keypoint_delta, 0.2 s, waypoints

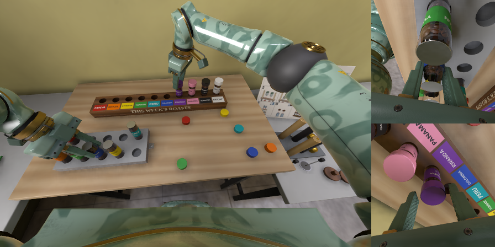R -30 335 438, -16 98 7, -41 0 -91, 49. L -288 363 149, 43 90 -3, 7 -1 100, 29. Base. Head 0 56. Camera 452, 0 83 56, 100 0 0

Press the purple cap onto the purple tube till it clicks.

R496483501500499501500499501 L500501500499501491501501510 B500500500
